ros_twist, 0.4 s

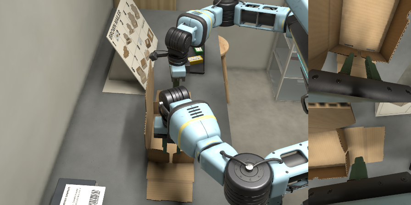R 530 -166 100, 0 -2 -100, 13 -99 2, 0. L 534 111 75, 0 -1 -100, -100 0 0, 31. Base. Camera 544 815 901, 5 -74 -67, -100 -7 1

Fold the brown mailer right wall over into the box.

right_twist: {linear: {x: -0.018, y: -0.241, z: -0.079}, angular: {x: -0.02, y: 0.02, z: 0.28}}
right_gripper: {position: 0.000}
left_twist: {linear: {x: 0.000, y: 0.000, z: 0.000}, angular: {x: 0.00, y: -0.01, z: 0.00}}
left_gripper: {position: 0.032}
cmd_vel: {linear: {x: 0.000, y: 0.000}, angular: {z: 0.000}}
